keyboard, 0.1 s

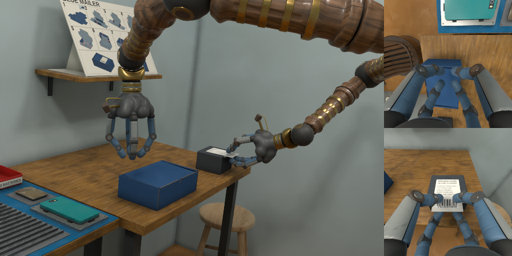R 215 430 1561, -79 47 41, 62 63 48, 38, tips 0 -29 178, 29 0 179, 0 29 179, -28 0 179. L -143 351 1178, 9 99 -5, -97 7 -25, 30, tips 0 25 179, 24 0 179, 0 -25 179, -25 0 179. Base. Camera 1309, 2 21 98, 99 -11 0

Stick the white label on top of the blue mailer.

R> x2 thumb 0 2 0 index -3 0 0 middle 0 -3 0 ring 3 -1 0 L> x1
